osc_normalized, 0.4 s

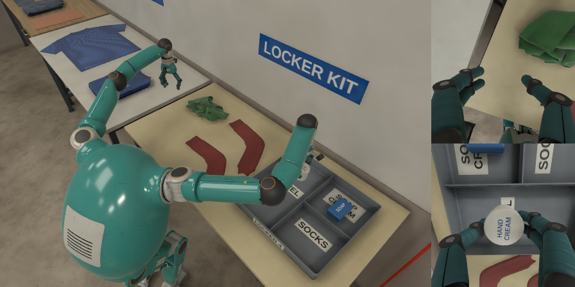R 425 -595 941, -5 -13 -99, -93 36 0, 45, tips 0 -31 145, 12 31 146, -12 31 146. L 675 210 966, 0 0 -100, 3 -100 0, 63, tips 0 40 146, 12 -40 146, -12 -40 146. Base. Camera -372 -645 1856, 61 34 -72, 46 -89 -3

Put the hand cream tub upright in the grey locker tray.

[-0.017, -0.627, -0.069, -0.005, -0.004, -0.045, 0.53, 0.000, 0.000, 0.000, 0.000, 0.000, 0.000, 0.000, 0.000, 0.000, 0.000, 0.000, 0.000, 0.000, 0.000, 0.000, 0.00, 0.000, 0.000, 0.000, 0.000, 0.000, 0.000, 0.000, 0.000, 0.000, 0.000, 0.000, 0.000]
